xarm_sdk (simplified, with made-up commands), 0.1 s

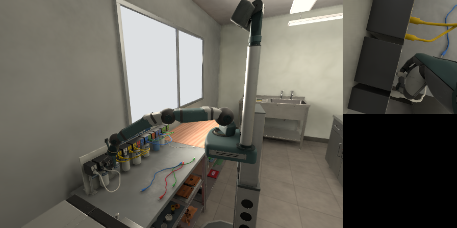R 776 317 172, 58 58 -57, -25 -54 -80, 0, tips 13 40 103, 18 59 108, 7 46 61. Base. Camera -2 1002 768, 36 -90 -25, -93 -37 -4
arm.set_servo_cartesian([776.1, 317.2, 172.0, -125.4, -9.9, -38.2])
arm.set_gripper_position(0)
arm.move_thumb(12.6, 39.9, 102.7)
arm.move_index(18.3, 59.2, 108.4)
arm.move_middle(6.6, 46.4, 61.3)
base.move(0.0, 0.0, 0.0)

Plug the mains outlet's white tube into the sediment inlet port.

arm.set_servo_cartesian([787.9, 312.9, 175.9, -125.2, -10.4, -38.2])
arm.move_thumb(19.5, 55.9, 93.8)
arm.move_index(22.3, 39.3, 94.8)
arm.move_middle(6.6, 45.3, 62.4)
